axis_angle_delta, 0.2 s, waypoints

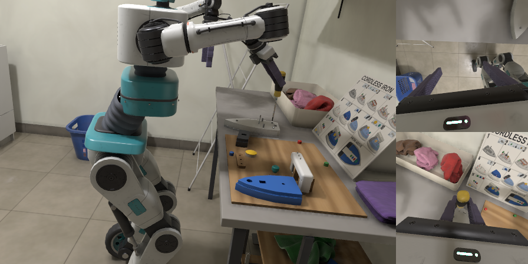R 539 51 205, 66 11 -74, 16 -99 0, 33. L 300 356 211, 0 0 -100, 0 -100 0, 128. Base. Camera 24 -1151 451, 17 92 -36, 99 -14 10

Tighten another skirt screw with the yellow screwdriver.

right position: 0.1 -0.1 0.2; rotation: -0.12 -0.82 -0.57 0.1; gripper: 2.3
left position: 0.0 0.0 0.0
base: 0.0 0.0 0.0
